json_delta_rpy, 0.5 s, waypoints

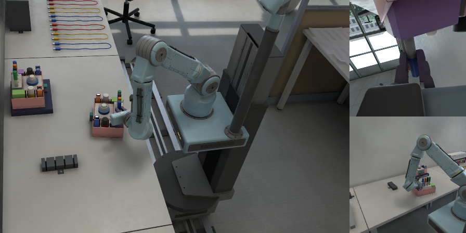R 443 32 125, 21 -94 -26, 98 22 -1, 14. Base. Camera 774 1285 1313, -32 -67 -67, -95 28 16

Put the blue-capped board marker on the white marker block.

{"arm": {"position": {"x": 0.2, "y": 0.0, "z": 0.0}, "rotation": {"roll": 0.1, "pitch": 0.0, "yaw": 0.0}, "grip": 0.41}, "base": {"forward": 0.0, "left": 0.2, "turn_left": 0.0}}
